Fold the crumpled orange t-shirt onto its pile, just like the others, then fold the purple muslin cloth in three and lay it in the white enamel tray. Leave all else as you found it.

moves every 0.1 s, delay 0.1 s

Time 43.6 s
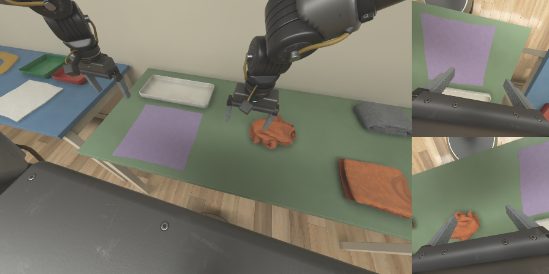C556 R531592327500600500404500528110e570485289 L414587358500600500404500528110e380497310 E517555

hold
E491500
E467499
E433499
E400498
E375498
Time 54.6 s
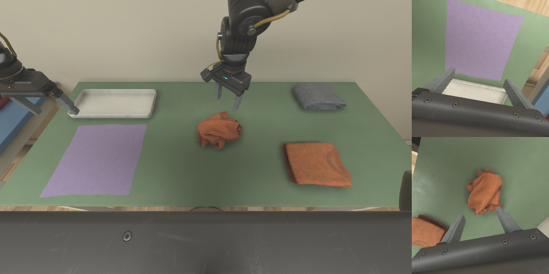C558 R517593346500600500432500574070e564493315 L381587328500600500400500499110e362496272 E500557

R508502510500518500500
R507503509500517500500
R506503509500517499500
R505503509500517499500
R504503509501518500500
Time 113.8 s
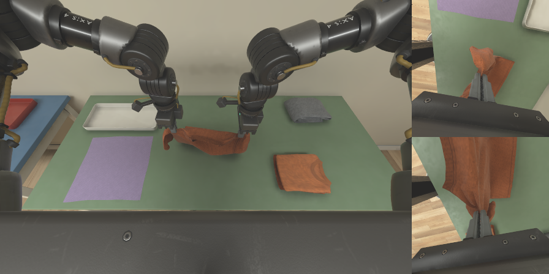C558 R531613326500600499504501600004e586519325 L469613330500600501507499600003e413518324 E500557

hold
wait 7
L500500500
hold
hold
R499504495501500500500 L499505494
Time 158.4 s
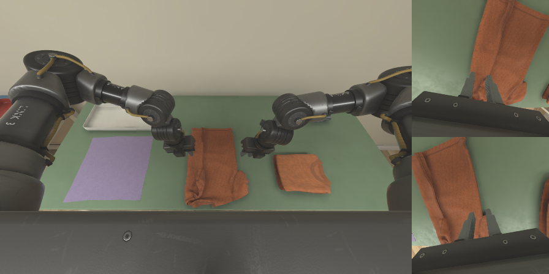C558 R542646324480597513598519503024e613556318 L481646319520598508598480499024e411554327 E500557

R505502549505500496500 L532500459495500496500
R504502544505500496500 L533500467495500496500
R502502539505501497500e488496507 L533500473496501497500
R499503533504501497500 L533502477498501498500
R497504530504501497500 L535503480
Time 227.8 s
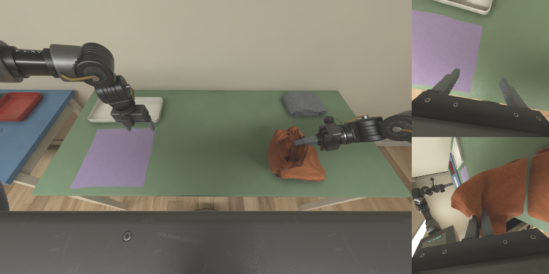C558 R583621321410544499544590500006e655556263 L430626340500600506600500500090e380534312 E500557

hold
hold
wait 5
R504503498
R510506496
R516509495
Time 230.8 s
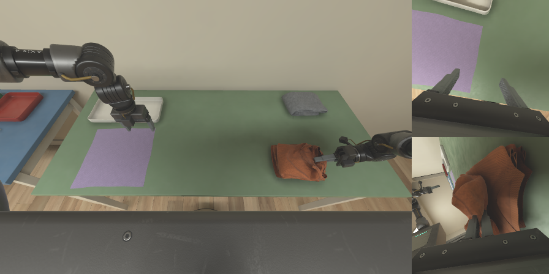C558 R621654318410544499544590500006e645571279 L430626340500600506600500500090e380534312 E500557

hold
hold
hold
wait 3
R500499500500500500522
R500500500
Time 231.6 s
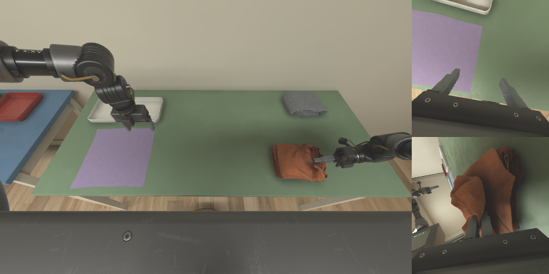C558 R622656318410544499544590500006e644573280 L430626340500600506600500500090e380534312 E500557

hold
R500502500
R501503500
hold
R502502500
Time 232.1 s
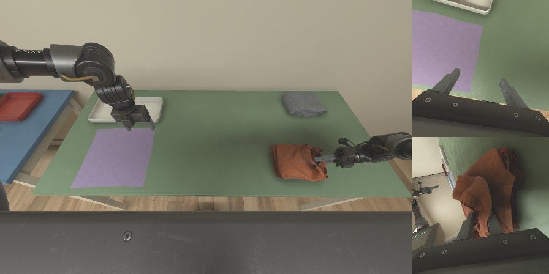C558 R622656319410544499544590500028e644573281 L430626340500600506600500500090e380534313 E500557

R506502500
R513500499
R520498499
R524496499
R525494499500500498500
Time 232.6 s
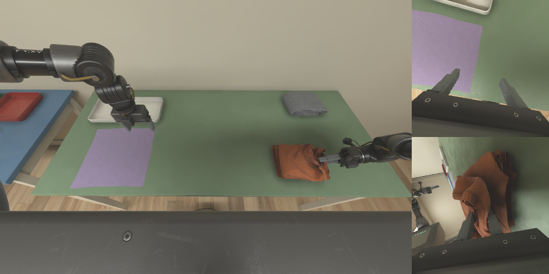C558 R628655318410544499544590500028e643575282 L430626340500600506600500500090e380534312 E500557

R524492499500500496500
R523490500500500495500
R522488500500500494500
R518490500500500495500
R512492500500500496500
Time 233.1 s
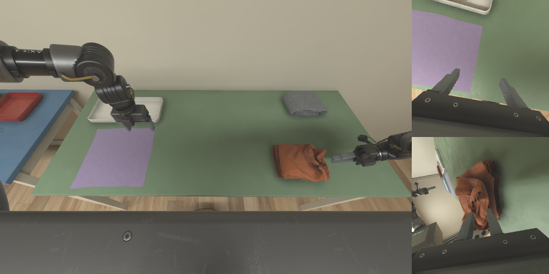C558 R641651318414551499551586500028e643573283 L430626340500600506600500500090e380534312 E500557

R507496500
hold
hold
hold
R499499500503497499487
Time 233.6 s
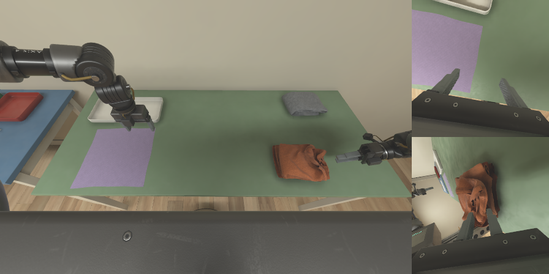C558 R643649318415553499553585500028e643571283 L430626340500600505600500500090e380534312 E500557

R498498500506495498500
R497498500509492497500
R497498500510489496500
R497497501511488496500
R497497501511489496500
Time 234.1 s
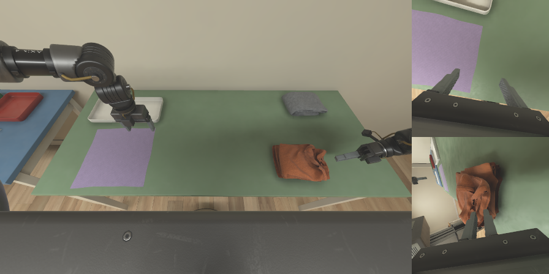C558 R642649318418557495556581519015e645566283 L430626340500600506600500500090e380534313 E500557

R497498501512489496500
R498497501512488495500
R498497501511488495500
R497497501511488496500
R496498501511488496500
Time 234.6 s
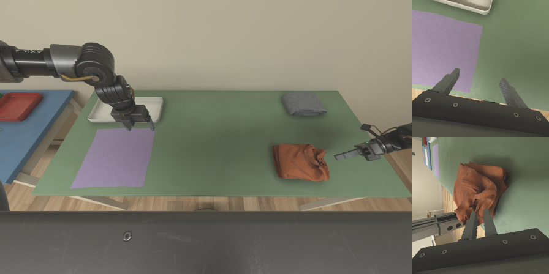C558 R641647319424565492555570546015e646558284 L430626341500600506600500500090e380534313 E500557

R497498501512488495500
R497497501512488495500
R497497501512488496500
R497497502511488496500
R498497502511488496500
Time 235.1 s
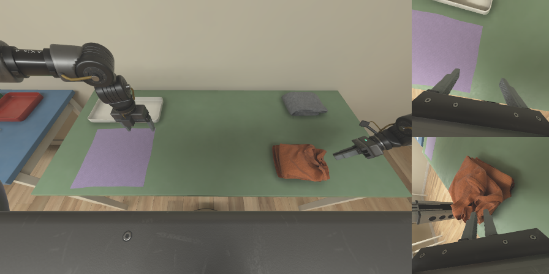C558 R639646320431572491547553571015e647552284 L430626340500600506600500500090e380534313 E500557

R498498502511489496500
R498498502511489496500
R497497502512488496500e504495491
R497497502512488495500
R497497501511489495500e506497487
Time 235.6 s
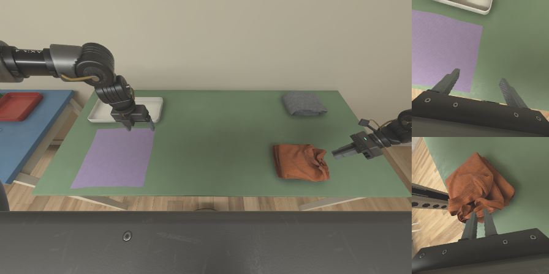C558 R638645321439579493533534588015e649548281 L430626340500600505600500500090e380534312 E500557

R497497502511489496500
R497497502512488496500e506500486
R497497503512488496500
R498497502511488496500e505501488
R498497502511489496500
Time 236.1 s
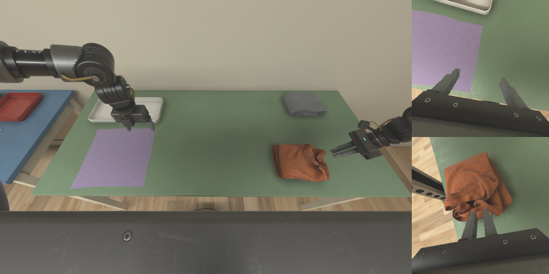C558 R636644322446584498515512598015e652547274 L430626340500600505600500500090e380535312 E500557

R498498501509491497500
R498498502507494498500
R499499501503497499500
hold
hold
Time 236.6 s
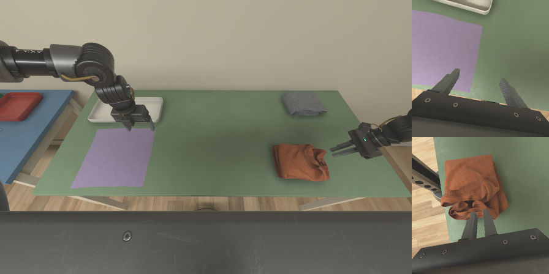C558 R636643323450586502504500600015e654546269 L430626340500600506600500500090e380534313 E500557

hold
R491493498500501499540e504501491
R480486496500502499540e505501482
R470482495500503498540e507500479
R463483494500504498540
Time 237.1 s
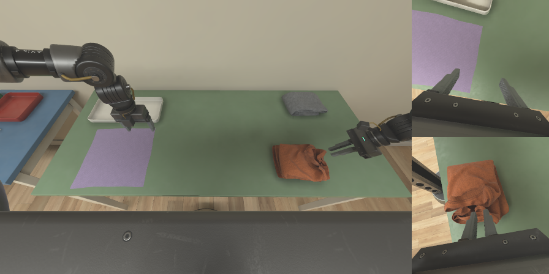C558 R630639322451587503506500600015e655546266 L430626340500600505600500500090e379534312 E500557

R458489496500504498540
R456498497500503499540
R453508498499501500540
R454516499500500500540
R465522499
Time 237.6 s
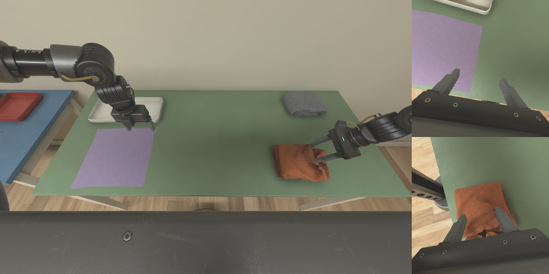C558 R608638320454588505510500599071e656547262 L430626340500600506600500500090e380535313 E500557

R481525499500500501500
R493529499
R501530499
R505522500
R507512500e499502505
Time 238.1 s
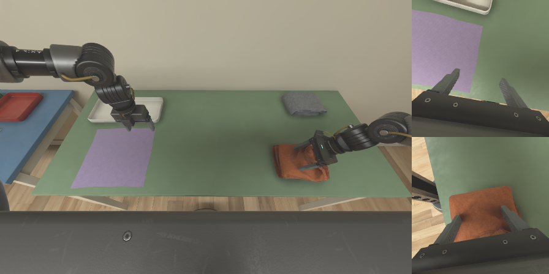C558 R601652319453588504510500599090e653551270 L430626340500600506600500500090e379535312 E500557

R510505500
R515502500
R521501499
R524502499
R525502499
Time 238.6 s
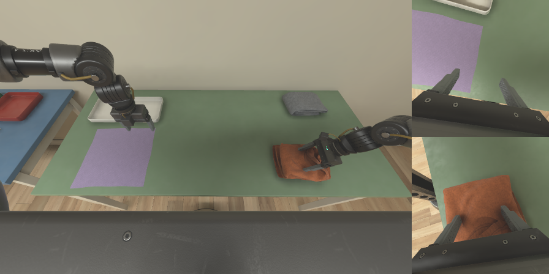C558 R609654319453588505510500599090e654551269 L430626340500600506600500500090e380534312 E500557

R525502500
R524502500
R523502500
R522503499
R522505500
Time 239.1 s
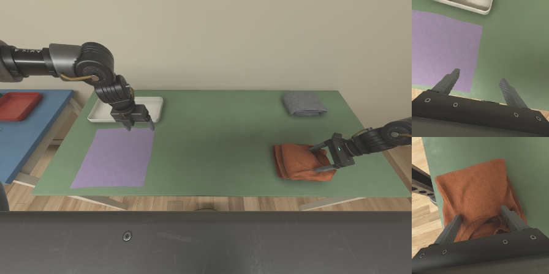C558 R621655319453588505510500599090e654552267 L430626340500600506600500500090e380534312 E500557

R523506501
R522505501
R520504501
R519503500
R516501500
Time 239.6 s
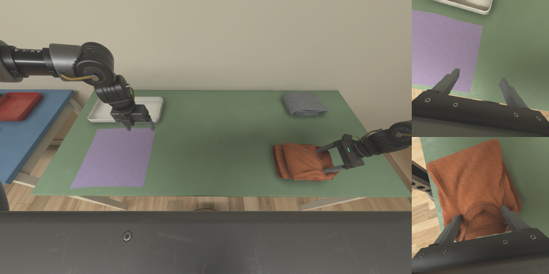C558 R632657320453588505510500599090e654553268 L430626340500600506600500500090e380534312 E500557

R514496500
R511483500
R509472499
R505471499
R503476500
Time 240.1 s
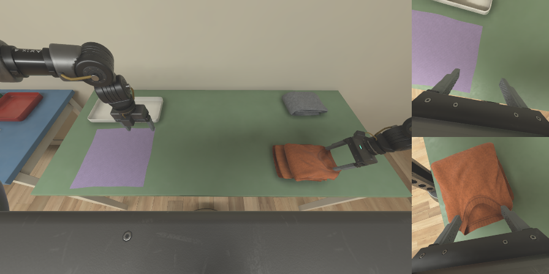C558 R638649320453588505510500599090e654550266 L430626340500600505600500500090e379534312 E500557

R501486500
hold
hold
hold
R496498500499504498460
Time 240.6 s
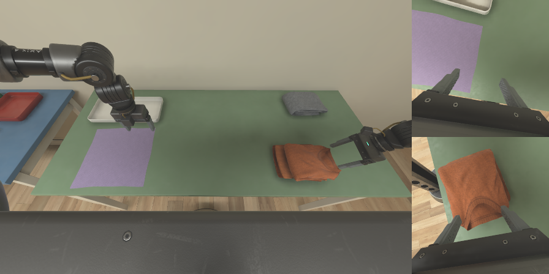C558 R639645320453588505510500599090e655548264 L430626340500600505600500500090e379534312 E500557

R491496500498508497460
R487493500498512495460
R484492499497514494461
R483492500497515494500
R483493500497516494500
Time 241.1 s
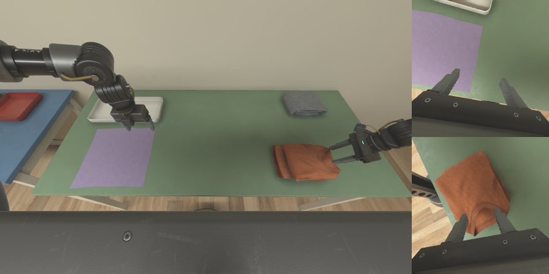C558 R633642320461592509528502596051e657548259 L430626340500600506600500500090e380534312 E500557

R483494500497516494500
R482495500497516494500
R482496499496516494500
R483496499496516494500
R483497500496516494500
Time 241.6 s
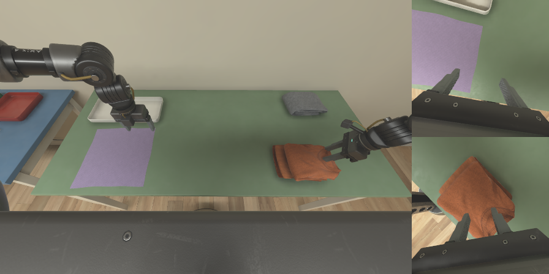C558 R624639319475596513555503584048e657547256 L430626340500600506600500500090e380534313 E500557

R483498500497516494500
R483499499496516494500e496495518
R483499500497515494500e493493522
R484499501497515492500
R484500500499514491500
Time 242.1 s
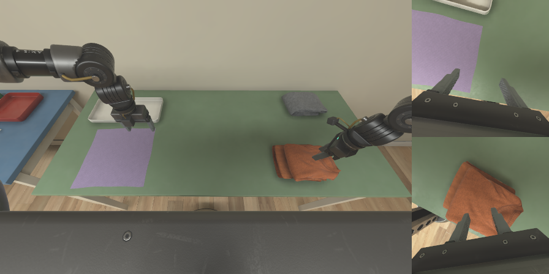C558 R615639319490599512576500565048e655546264 L430626340500600506600500500090e380535313 E500557

R484501501500513489500
R484502501501513488500
R485502501501512488500
R485502501501512488500e471494550
R485503501501513488500
